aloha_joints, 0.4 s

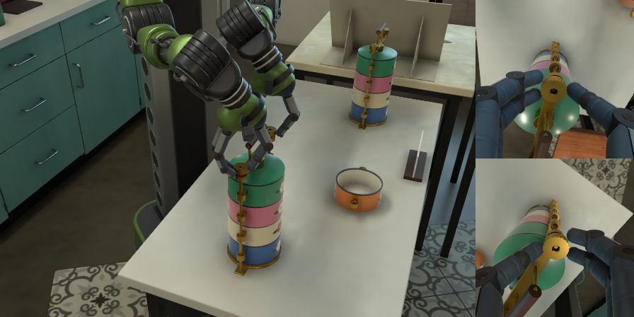R joints 2 41 65 39 -95 108, 712 -181 285, 0 -1 -100, -22 -98 1, 24, tips 0 -21 144, 12 21 146, -12 20 146. L joints -34 36 74 -39 -100 -109, 613 -61 285, -1 -1 -100, 68 73 -1, 26, tips 0 22 145, 12 -21 146, -12 -22 147. Torso joints 712. Base. Camera 1446 -548 842, -75 37 -55, 44 90 0
[-0.600, 0.623, 1.289, -0.689, -1.738, -1.896, 0.20, 0.000, 0.022, 0.145, 0.012, -0.021, 0.146, -0.012, -0.022, 0.147, 0.041, 0.710, 1.135, 0.676, -1.665, 1.876, 0.19, 0.000, -0.021, 0.144, 0.012, 0.021, 0.146, -0.012, 0.020, 0.146, 0.712, 0.000, 0.000, 0.000]

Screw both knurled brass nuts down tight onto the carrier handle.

[-0.598, 0.586, 1.357, -0.653, -1.650, -2.057, 0.08, 0.000, 0.011, 0.142, 0.012, -0.012, 0.144, -0.012, -0.012, 0.144, 0.038, 0.672, 1.206, 0.640, -1.579, 2.047, 0.00, 0.000, -0.011, 0.141, 0.012, 0.012, 0.144, -0.012, 0.012, 0.144, 0.712, 0.000, 0.000, 0.000]
